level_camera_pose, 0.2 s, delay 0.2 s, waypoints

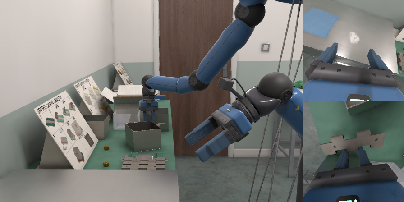R -21 448 1650, -1 100 0, -98 -1 -21, 31. L 101 246 697, -81 57 -9, -12 0 99, 94. Base. Camera 512, 0 19 98, 100 1 0
R495612662499600500402499479031 L525561424419557491488500599094 B500500500

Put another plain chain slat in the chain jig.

R494584645500600501402500479000 L525561424419558491489500599094
